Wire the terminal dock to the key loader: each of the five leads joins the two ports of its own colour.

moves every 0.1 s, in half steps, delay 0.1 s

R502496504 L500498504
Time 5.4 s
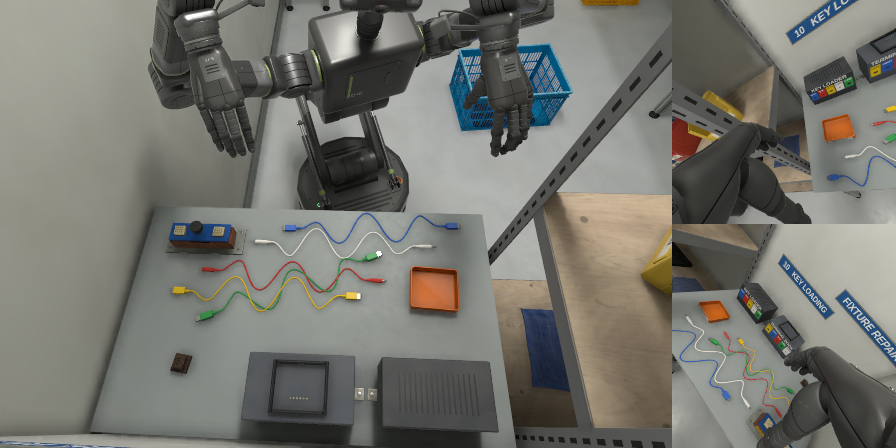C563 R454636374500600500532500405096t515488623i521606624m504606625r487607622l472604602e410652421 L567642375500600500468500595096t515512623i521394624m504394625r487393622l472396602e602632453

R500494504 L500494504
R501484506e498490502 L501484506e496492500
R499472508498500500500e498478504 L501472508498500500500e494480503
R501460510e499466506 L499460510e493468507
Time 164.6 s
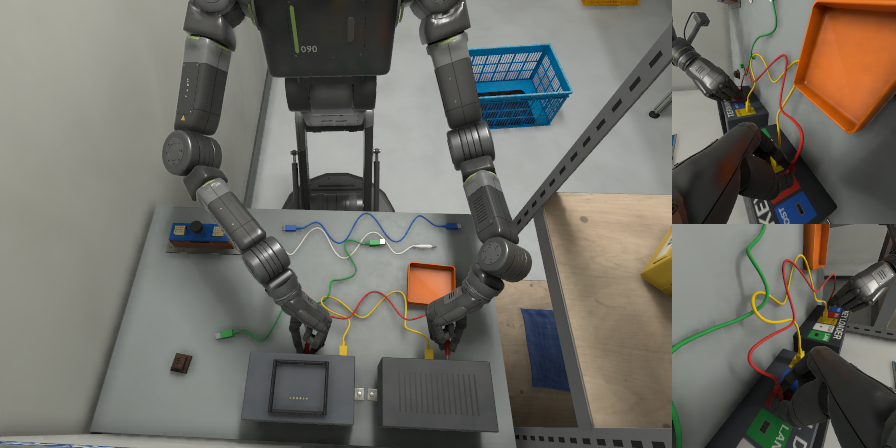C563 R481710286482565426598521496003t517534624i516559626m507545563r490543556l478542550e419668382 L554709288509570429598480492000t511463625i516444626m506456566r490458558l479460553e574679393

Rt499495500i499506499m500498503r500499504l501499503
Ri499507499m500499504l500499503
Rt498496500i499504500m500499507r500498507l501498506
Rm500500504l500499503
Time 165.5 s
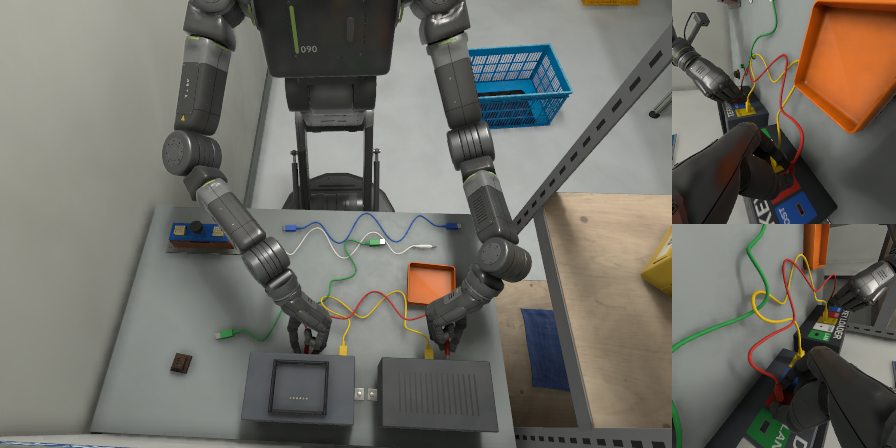C563 R481710286482565426598521496010t515529624i515565626m507544571r490541565l479539558e419668382 L554709288509570429598480492000t511463625i516444626m506456566r490458558l479460553e574679393

Rm499500502
Rm500500502
Rm500500502
hold
hold
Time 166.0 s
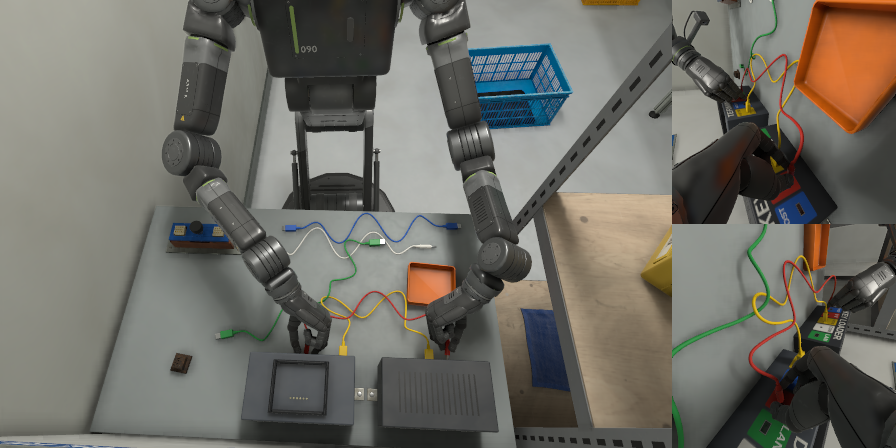C563 R481710286482565426598521496010t515529624i515565626m506543574r490540566l478539560e419668382 L554709288509570429598480492000t511463625i516444626m506456566r490458558l479460553e574679393

L498490504
L498484504
L499480506
L501482506
L501486506
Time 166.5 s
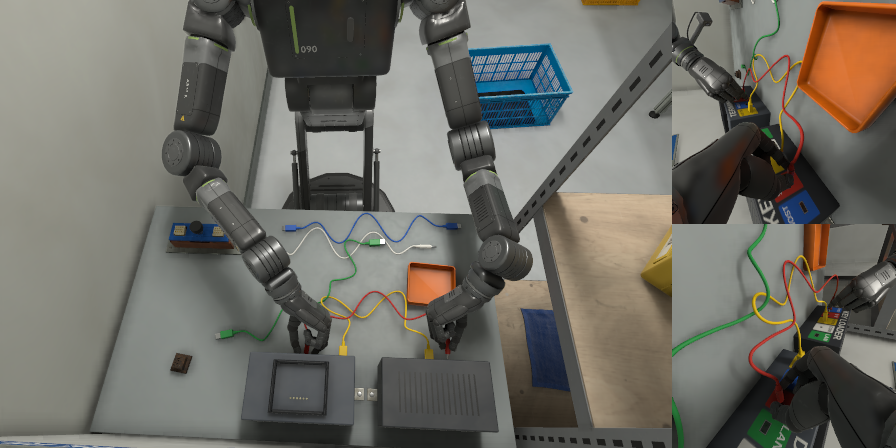C563 R481710286482565426598521496010t515529624i515565626m506543574r490540566l478539560e419668382 L554707289509570429598480492000t511463625i516444626m506456566r490458558l479460553e575679393

hold
hold
hold
L498502502488500499500
L498504502478500500500e493528527
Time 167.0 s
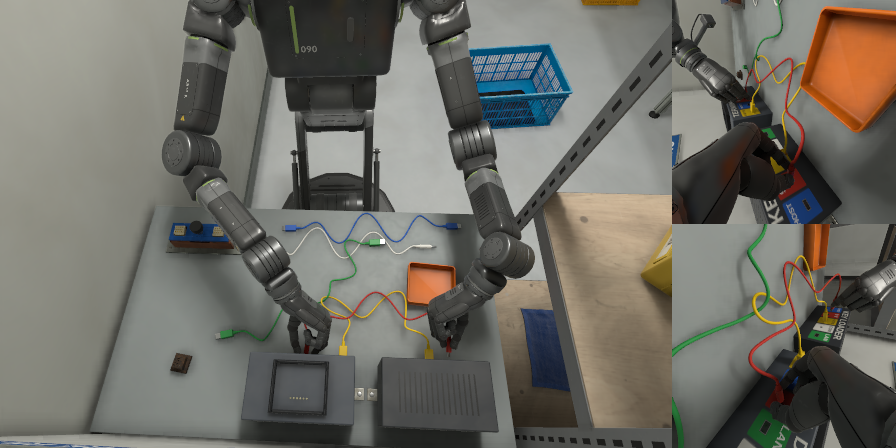C563 R481710286482565426598521496010t515529624i515565626m506543574r490540566l478539560e419668382 L554706289509570429598479492000t511463625i516444626m506456566r490458558l479460553e575679394

L498508504474500501500
L498504502476500502500
L498504502484500502500
hold
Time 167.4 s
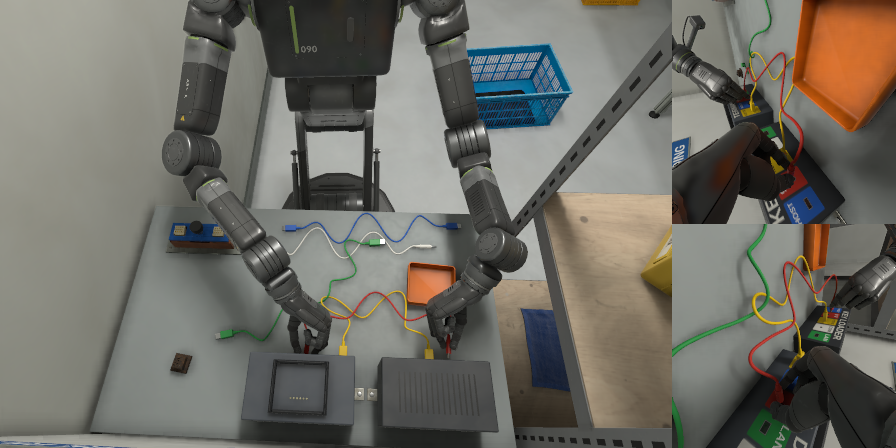C563 R481710286482565426598521496010t515529624i515565626m506543574r490540566l478539560e419668382 L554707289508558419598479495000t511463625i516444626m506456566r490458558l479460553e574685400

hold
hold
L500502500
L500506498
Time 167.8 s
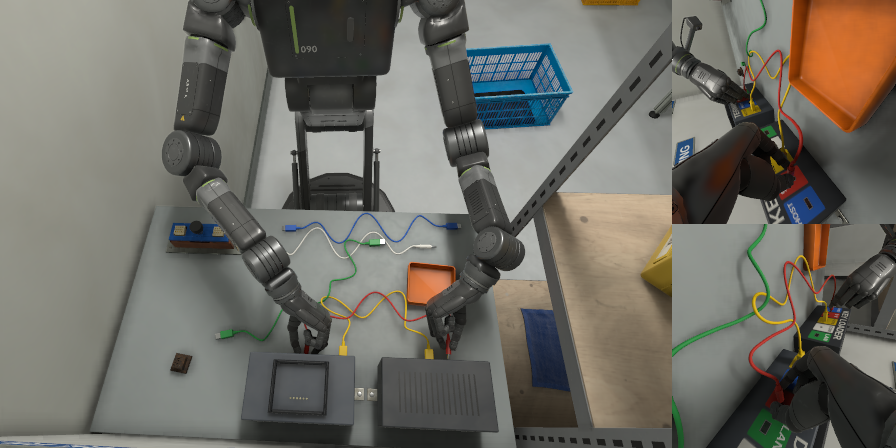C563 R481710286482565426598521496010t515529624i515565626m506543574r490540566l478539560e419668382 L554707289508557418598479495000t511463625i516444626m506456566r490458558l479460553e574685400

L499508494
L499506492
L499504494
L500500496
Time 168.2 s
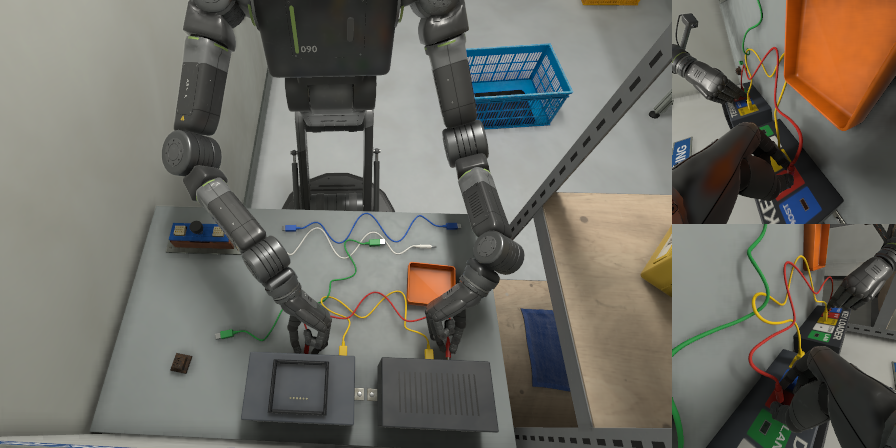C563 R481710286482565426598521496010t515529624i515565626m506543574r490540566l478539560e419668382 L554709287508557418598480495000t511463625i516444626m506456566r490458558l479460553e573684399

L500498498
L500496498
hold
L498498500
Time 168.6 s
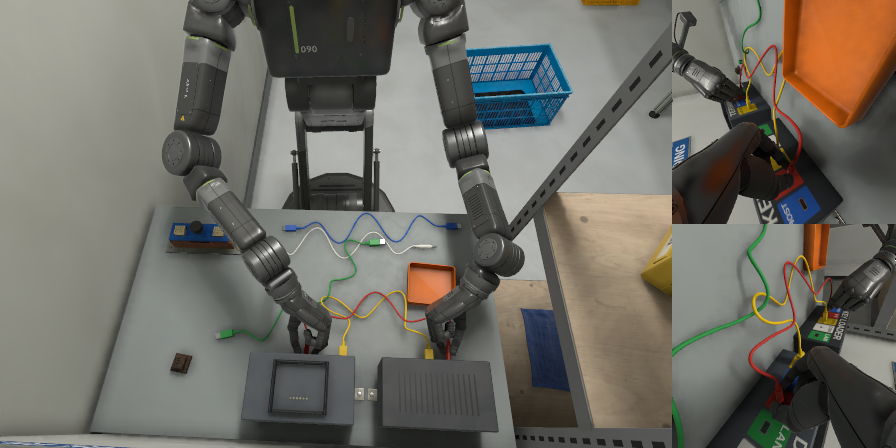C563 R481710286482565426598521496010t515529624i515565626m506543574r490540566l478539560e419668382 L554709286508557418598479495000t511463625i516444626m506456566r490458558l479460553e573684398

L500498500
L500496500
L500494500
L498494498
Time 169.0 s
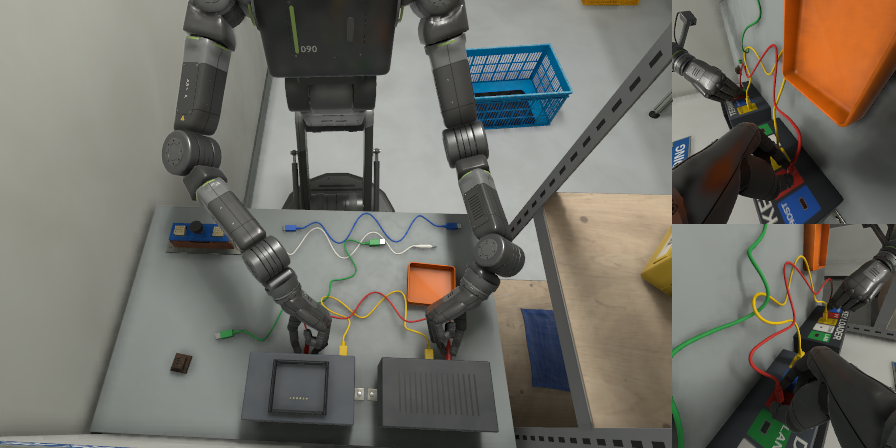C563 R481710286482565426598521496010t515529624i515565626m506543574r490540566l478539560e419668382 L554709286508557418598480495000t511463625i516444626m506456566r490458558l479460553e573683398

L498496498
L496498498
L498500498t501491497i502510497
L500500498t500490497i502511496m500500499
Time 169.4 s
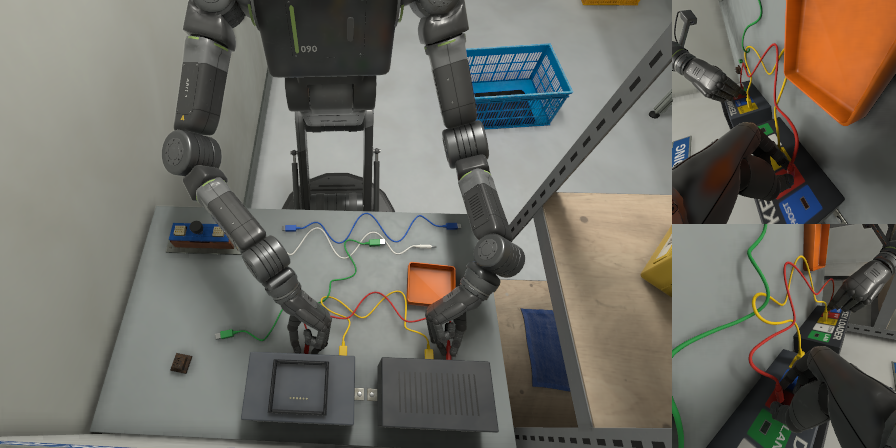C563 R481710286482565426598521496010t515529624i515565626m506543574r490540566l478539560e419668382 L554709286508557418598479495000t512463625i516444626m506456566r490458558l479460553e573683398

L500500496t500488496i502512496m500499498r500499499l500499499
L500498496t500487496i502512495r500499498
L500498496t499486495i502513495m500499498l500499498
hold
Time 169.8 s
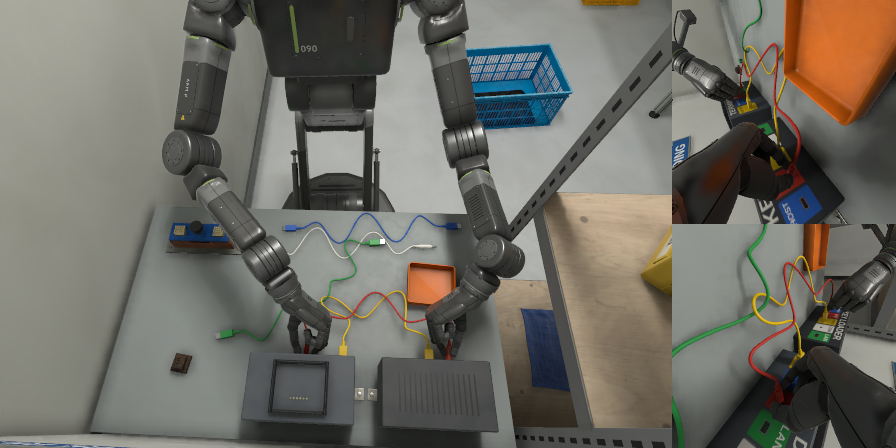C563 R481710286482565426598521496010t515529624i515565626m506543574r490540566l478539560e419668382 L554709286508557418598479495000t511463625i517445626m506455564r490457557l478459552e573683397

hold
hold
R499480510
R500462520 L498496500
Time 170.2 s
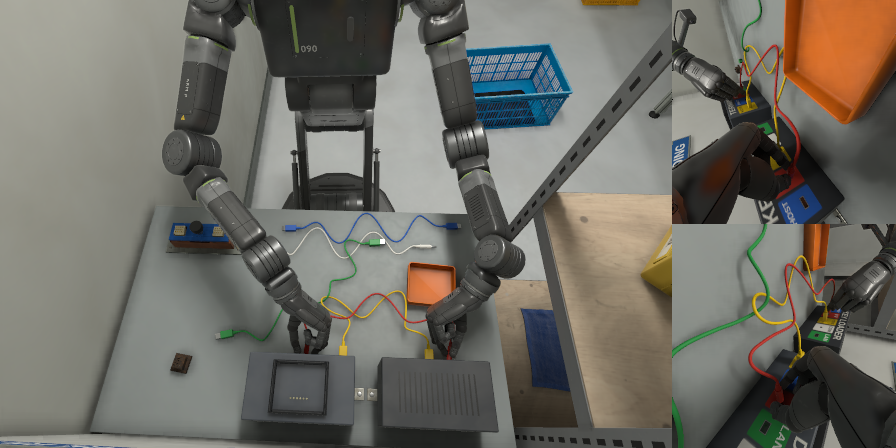C563 R481709287483565426598521496010t515529624i515565626m506543574r490540566l478539560e419668382 L554709285508557418598479495000t508461624i517446626m506455563r490457557l478458551e573683397

R500446536
R499446548
R501450550 Lt509492498i501507497r500499499
R500458542 Lt508499501i500501500
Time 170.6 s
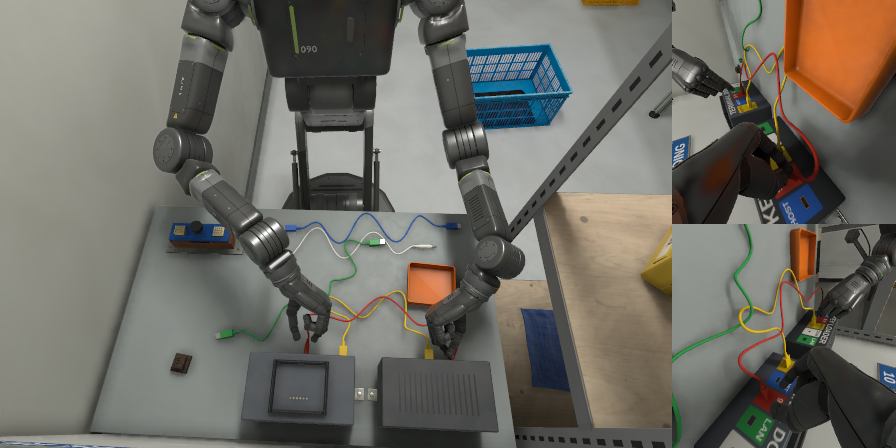C563 R481699294483565426598521496010t515529624i515565626m506543574r490540566l478539560e412668384 L554709285508557418598479495000t508456622i517452624m506455563r490457556l478458551e573683397

R501474526 Lt508500501i500499500m500501501r500500501l500500501
R499488512 Lm500501502r500501502l501501502
Lt506497500i500501500m500501503
Lr500501502
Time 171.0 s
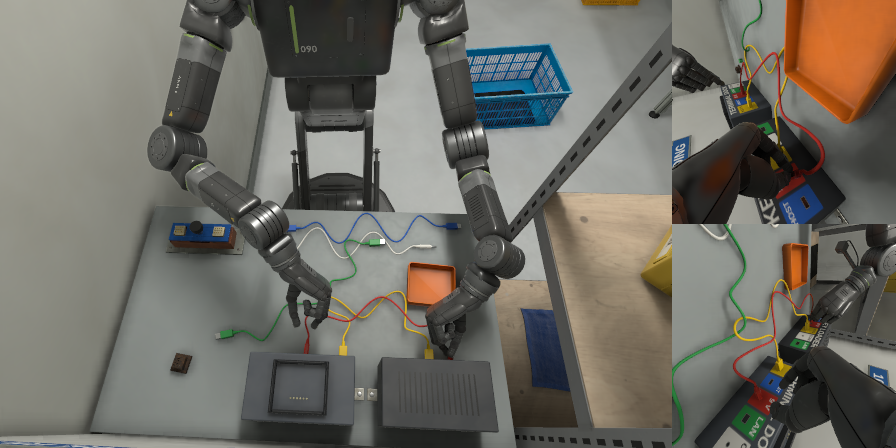C563 R481696298482565426598521496010t515529624i515565626m506543574r490540566l478539560e411668385 L554709285508557418598479495000t510457623i517450624m506456565r490458558l479459553e573683397

Ll500500501
Li500502499
Lt506497499i500503499
L500494502t506501500i500499500m500500502r500501502l500500502
L500490502t506508501i499491501m500500505l501501504
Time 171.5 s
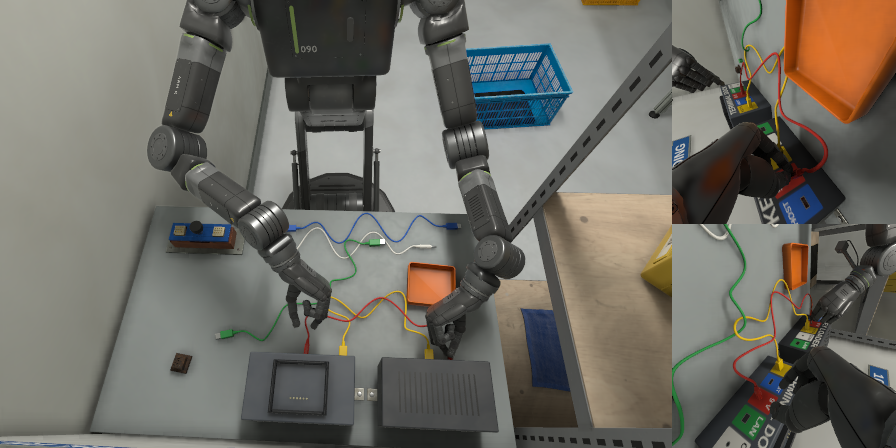C563 R481696297482565426598521496010t515529624i515565626m506543574r490540566l478539560e411668385 L554709285508557418598479495000t510458623i517450625m506456567r490458559l478459554e573683397

L502488502t505513501i498486501m500500506r500503504l500500503
L502492502i498487501m500500506r500502504l500500503
L504496500502498500500m500500502l500500502
L504496498506498499500m500500502
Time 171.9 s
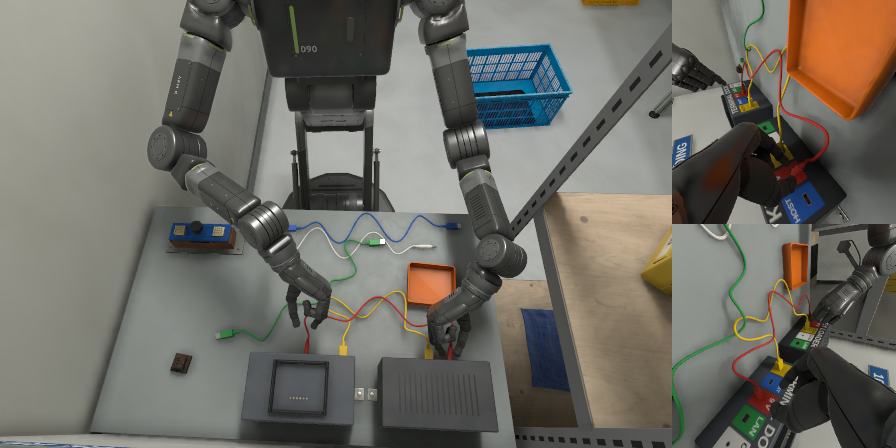C563 R481696297482565426598521496010t515529624i515565626m506543574r490540566l478539560e411668385 L554708285508557418598480496009t515470624i515436626m506456573r490461564l478460558e573682397

L504496498508498499500r500499502l501501502
L504496498508498499500l500501501
L504498498508498499500
L504498498506500497500
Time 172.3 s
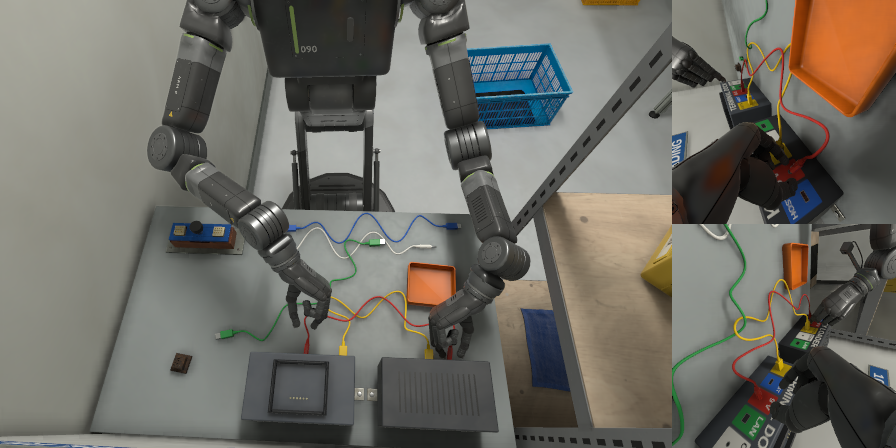C563 R481696297482565426598521496010t515529624i515565626m506543574r490540566l478539560e411668385 L555708284510561421598479496010t515471624i515435626m506456574r490460566l479461559e573680395

L502498500504500498500
hold
L500496502
hold
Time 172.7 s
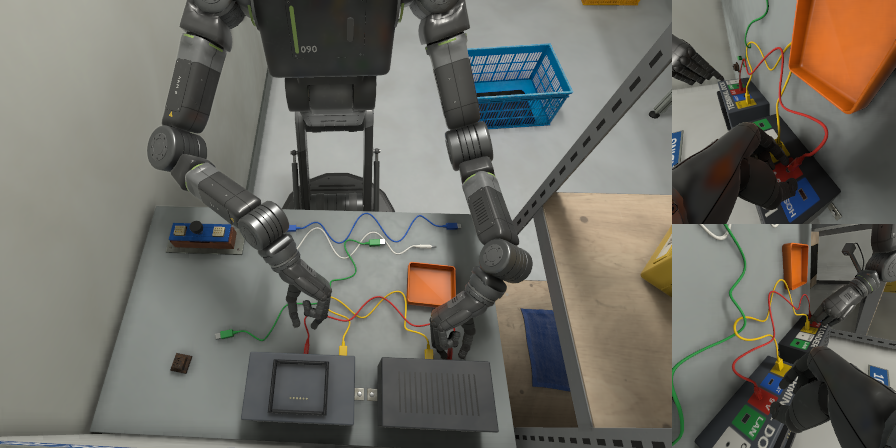C563 R481696297483565426598521496010t515529624i515565626m506543574r490540566l478539560e411668385 L556708284510562423598478495010t515471624i515435626m506456574r490460566l478461559e573679394

hold
hold
L498502502505500510500i500502499
L498504504510498519500t500499500
L498506504512498521500i500501500
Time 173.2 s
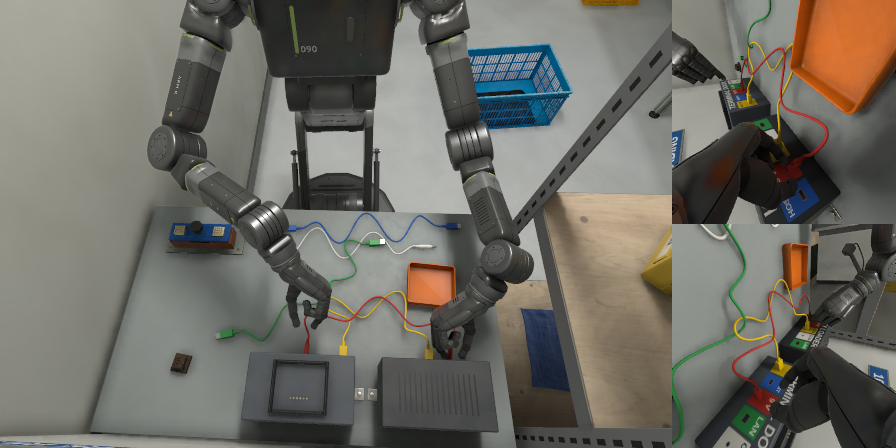C563 R481696297482565426598521496010t515529624i515565626m506543574r490540566l478539560e411668385 L556709284507565425599484495009t515471624i515437625m506456574r490460566l478461559e573679393

L498506504510498517500
L498510504507500511500
L500510504
L500506502
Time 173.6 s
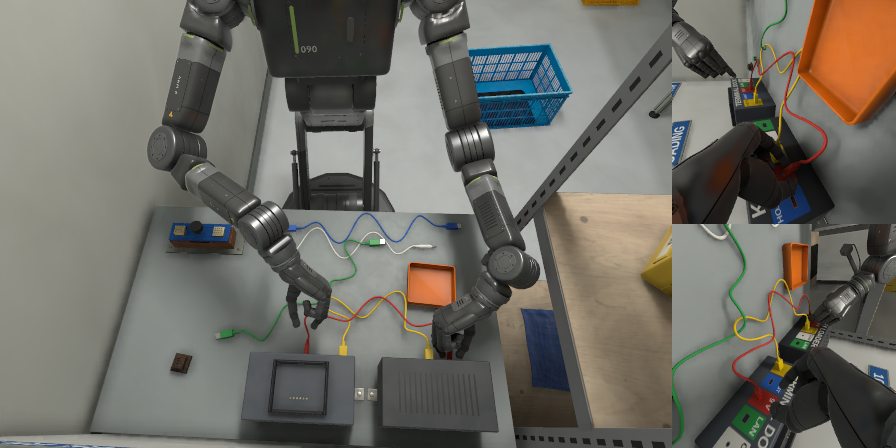C563 R481696297482565426598521496010t515529624i515565626m506543574r490540566l478539560e411668385 L555711285502570428600493495008t515470624i515437626m506456574r490460566l478461559e573677391

hold
L498498502
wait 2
L498496502t500496500i500506500
hold
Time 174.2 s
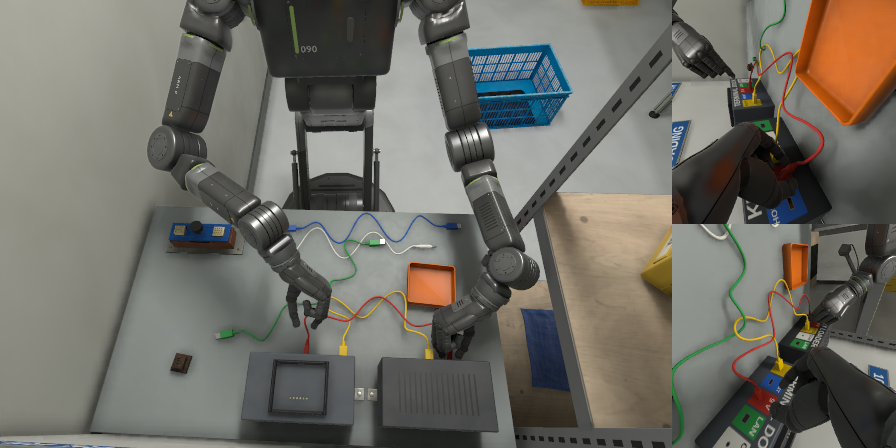C563 R481696297482565426598521496010t515529624i515565626m506543574r490540566l478539560e411668385 L555711285502570428600493495007t515469624i515438626m506456574r490460566l478461559e573677391

L498494502t500496500i501506500
Lt500496500i501507500
Lt500496500i500501499
Lt500497499i500505498
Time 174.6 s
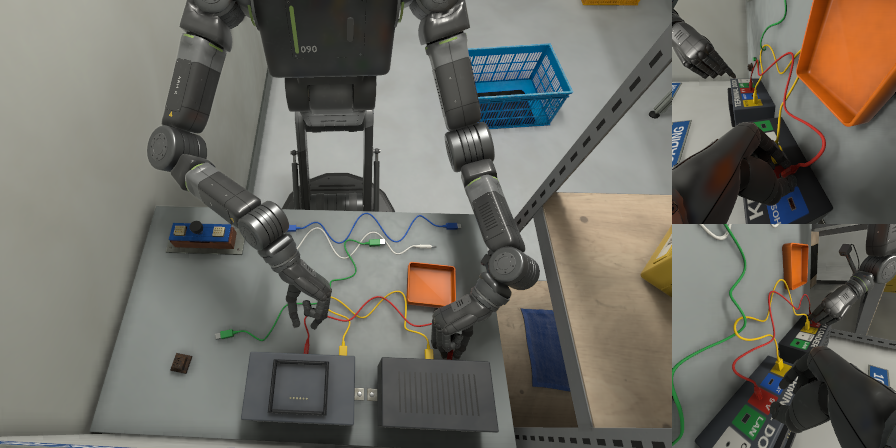C563 R481696297482565426598521496010t515529624i515565626m506543574r490540566l478539560e411668385 L555711285502570428600493495002t515466625i516443627m506456574r490460566l478461559e573677391

Lt501493497i502509496m500500497r500499498l501500498
Lt501491497i502512496r500500497
Lm500500497l501499497
Lm500500497r500500497
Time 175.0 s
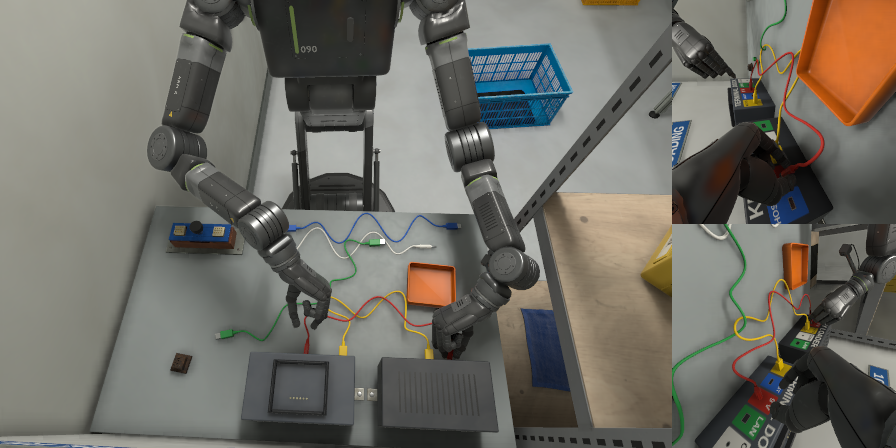C563 R481696297482565426598521496010t515529624i515565626m506543574r490540566l478539560e411668385 L555711285502570428600493495001t515465624i516443626m506456571r491460563l479460557e573677391

Lm500500497r500500497l500500498
Lm500500497l500500498
Lm500500497r499500497l500500498
hold
Lm500500497r500499497l500499498
L498496502500498500500t502488496i502514495m500500497l500499498
L494494503502492500500t502487496r500499498l500499498
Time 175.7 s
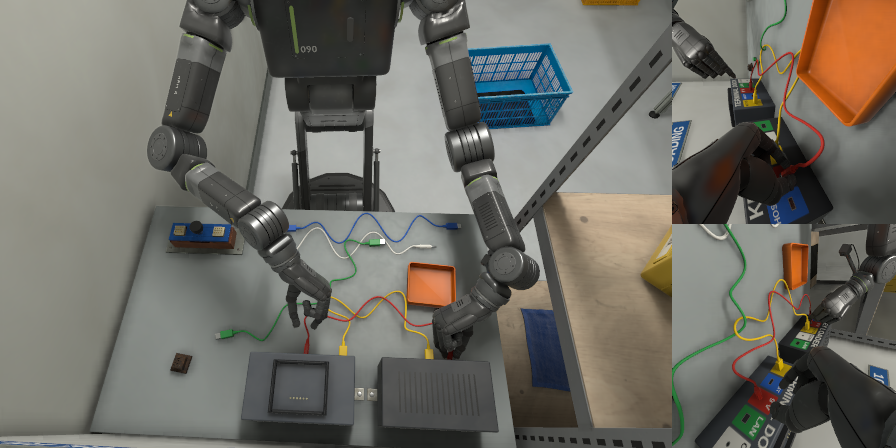C563 R481696297482565426598521496010t515529624i515565626m506543574r490540566l478539560e411668385 L555711285502570428600493495001t515465624i516444626m507456566r490459558l479459553e573677391

L492494503504488500500m500500497l500499498
L492492501506486499500m500499498r499499499
L492494501506486501500
L492492501506486501500
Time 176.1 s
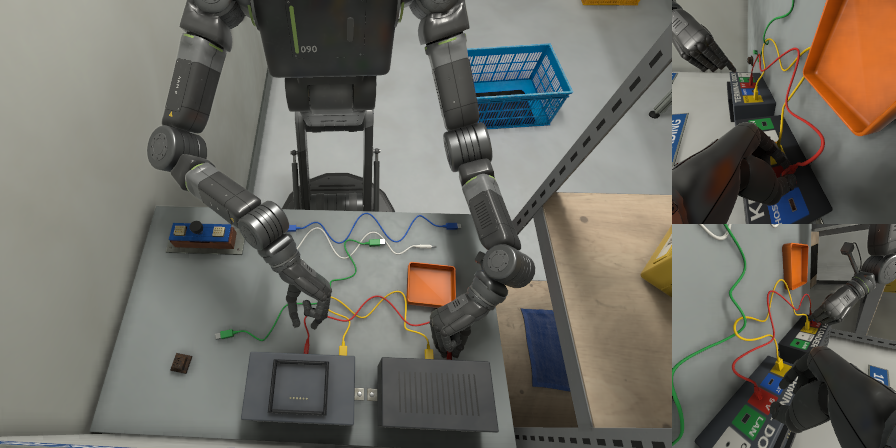C563 R481696297482565426598521496010t515529624i515565626m506543574r490540566l478539560e411668385 L554710285508572431600492503001t515465624i516444626m507455563r490458557l478458551e572678392

L492492501506488501500r500499499
L494492499506488499500
L494492499506490499500
L496494498
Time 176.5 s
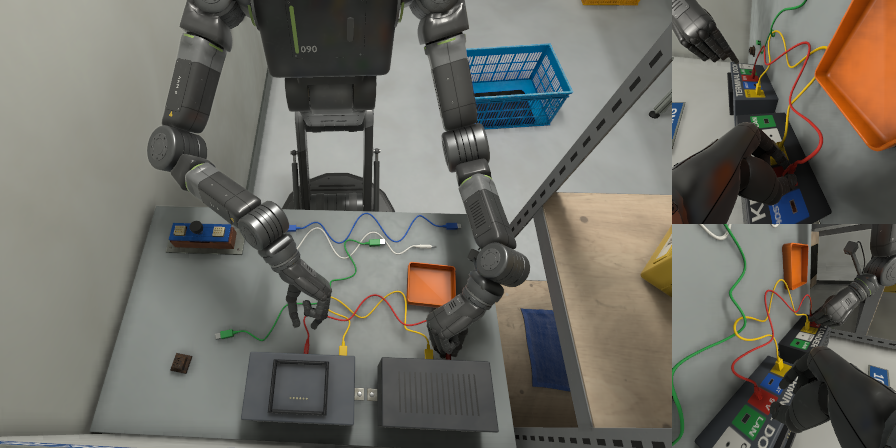C563 R481696297482565426598521496010t515529624i515565626m506543574r490540566l478539560e411668385 L553710285513575435599493511001t516465624i516444626m507455563r490458556l478458551e570679392

L498496498
L500498496
R500498502 L500498496
L499496494
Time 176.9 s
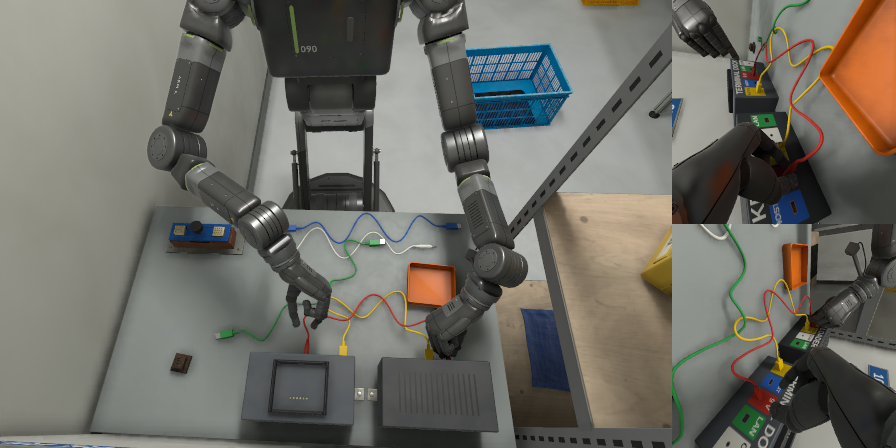C563 R481696298483565426598521496010t515529624i515565626m506543574r490540566l478539560e411668385 L553710284513576436599492512001t517465624i516444626m507455563r490458556l478458551e570678391

Lt499487496r500499500
hold
hold
L502496498496504500500t498485494i503516493
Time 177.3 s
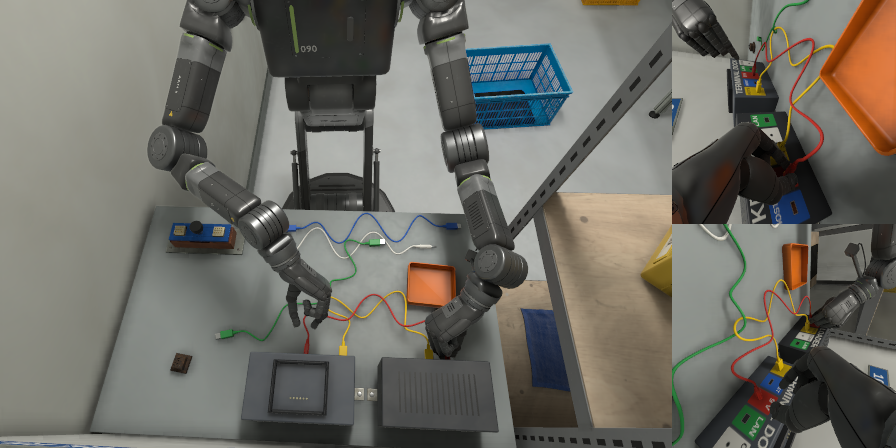C563 R481696298482565426598521496010t515529624i515565626m506543574r490540566l478539560e411668385 L553710284513576436599492512000t517465624i516444626m507455563r490457556l478458551e570678391

L502494500494508501500t498483494i503518493
L504494502494512501500
L504494502494514501500t498483494
Li503518492
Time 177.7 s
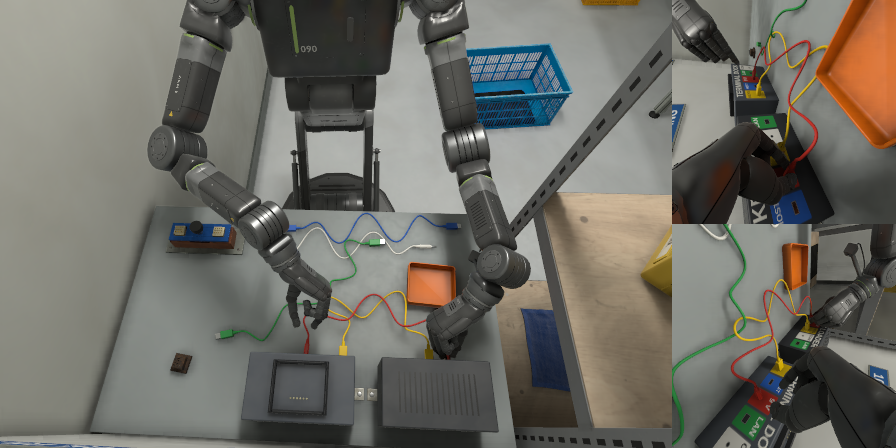C563 R481696297482565426598521496010t515529624i515565626m506543574r490540566l478539560e411668385 L553710284509574433600493505000t517464624i516444626m507455563r490457556l478458551e571677391

L502496496
hold
L501494494
L501494492
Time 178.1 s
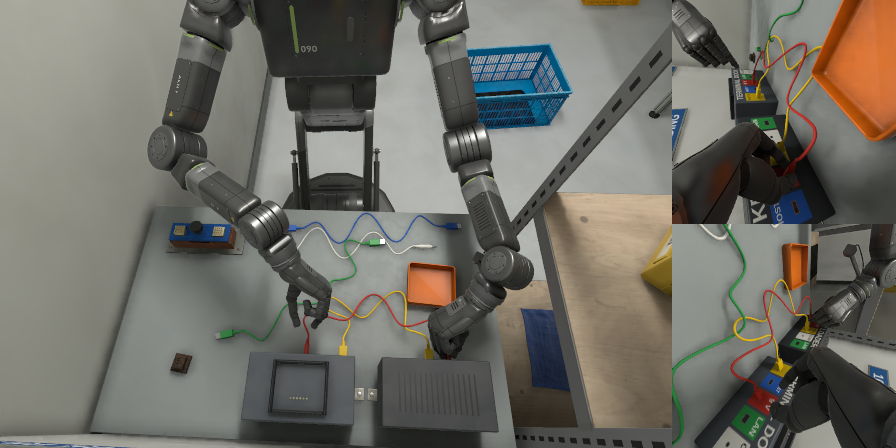C563 R481696298483565426598521496010t515529624i515565626m506543574r490540566l478539560e411668385 L553710284507574433600493504000t517464624i516444625m507455563r490457556l478458551e571677390

L501494492
hold
hold
L500496498492504501500
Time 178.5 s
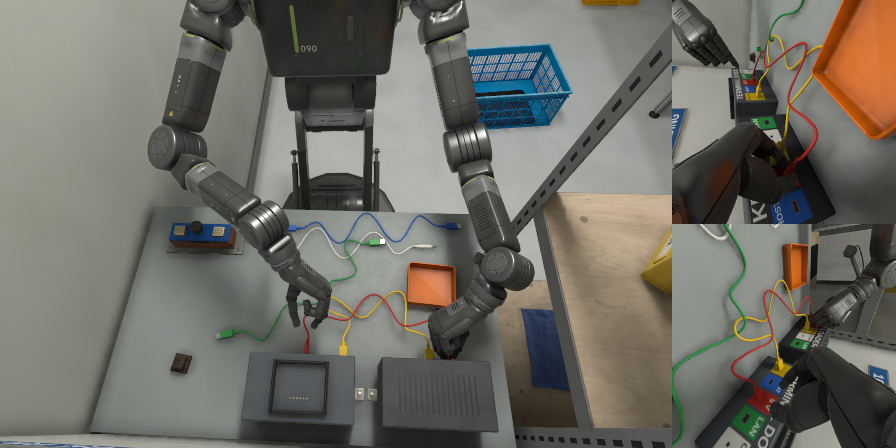C563 R481696298482565426598521496010t515529624i515565626m506543574r490540566l478539560e411668385 L553710284507574433600493503000t517464624i516444625m507455563r490457556l478458551e571676390

L500496502486508501500
hold
L500496502
hold
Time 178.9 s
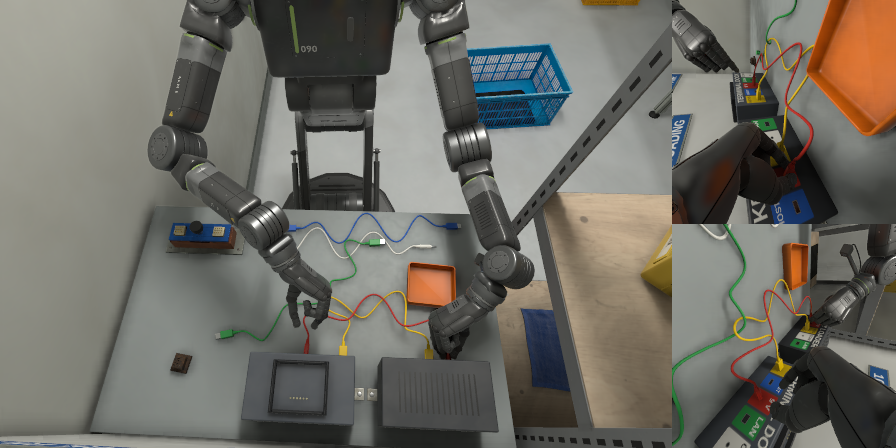C563 R481696297483565426598521496010t515529624i515565626m506543574r490540566l478539560e411668385 L553710284504570429600494500000t517464624i516444625m507455563r490457556l478458551e571678392

hold
Lt498479492i504522490
Lt500467484i507533481m500500501
L500494498t501463480i508537477
L500494496t502462479i508538476m500501500
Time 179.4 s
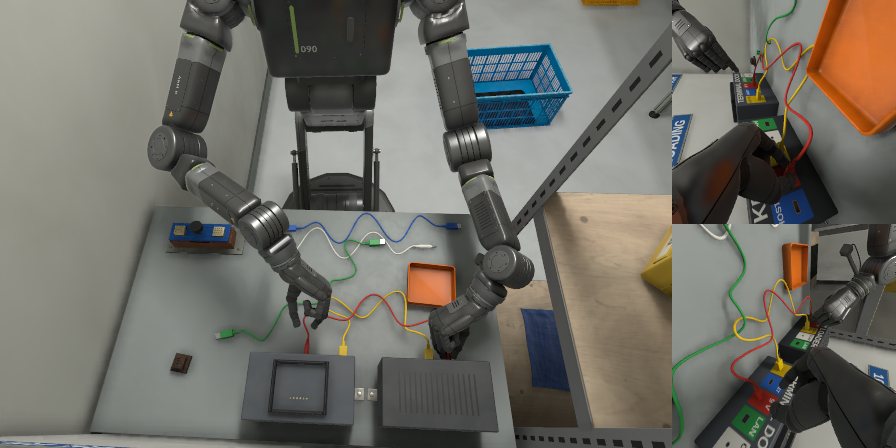C563 R481696297482565426598521496010t515529624i515565626m506543574r490540566l478539560e411668385 L554710284505570429600494500000t516464624i516445625m507455563r490457556l478458551e571678392

L499494494m500500499
L499494490t502464480i508539475
L499494488
L501492486
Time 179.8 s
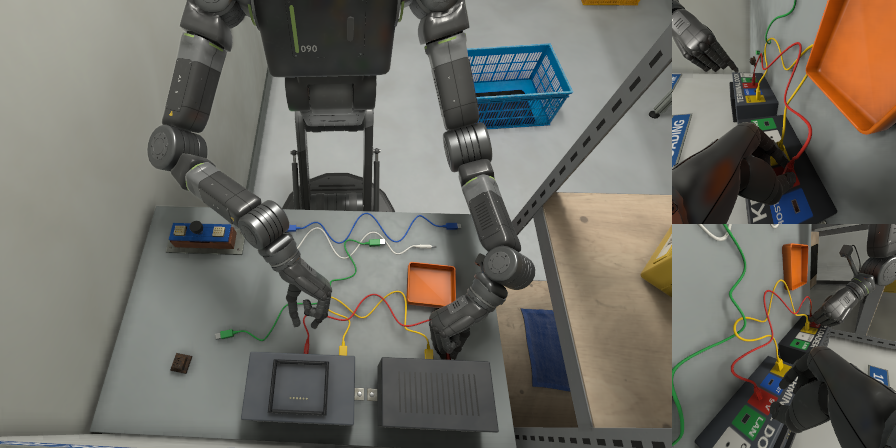C563 R481696298482565426598521496010t515529624i515565626m506543574r490540566l478539560e411668385 L554710283504571429600494500000t516463623i517444625m507455563r490457556l478458551e571677391

L500492484
L500492482496500498500
L500492482
L500492484
